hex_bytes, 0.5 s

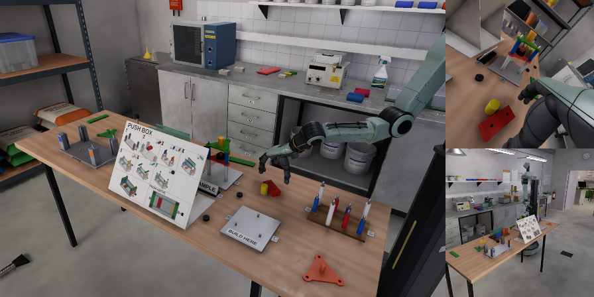R 230 673 969, 0 100 0, -74 0 67, 100, tips 19 -3 149, 30 115 150, 9 115 150, -13 48 80. Base. Camera 734, 1 49 87, 100 -2 0

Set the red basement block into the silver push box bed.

90C79881F811804C7123E800800800800800800800800800800800800800800800
